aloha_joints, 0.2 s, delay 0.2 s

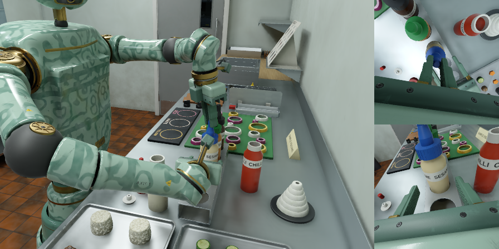R joints 83 41 -101 75 -26 60 -120, 539 -96 985, 0 95 -30, 100 0 0, 72. L joints 99 -6 -80 60 123 -130 -25, 539 -40 1088, 14 13 -98, 70 -71 1, 15. Torso joints 344. Base. Camera 649 -761 1387, -22 89 -39, 97 25 2
[1.732, -0.100, -1.389, 1.053, 2.153, -2.264, -0.431, 0.14, 1.449, 0.718, -1.768, 1.306, -0.459, 1.045, -2.101, 0.66, 0.344, 0.000, 0.000, 0.000]

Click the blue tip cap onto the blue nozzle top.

[1.758, -0.101, -1.390, 1.047, 2.194, -2.284, -0.421, 0.06, 1.452, 0.721, -1.768, 1.312, -0.459, 1.042, -2.098, 0.66, 0.343, 0.000, 0.000, 0.000]
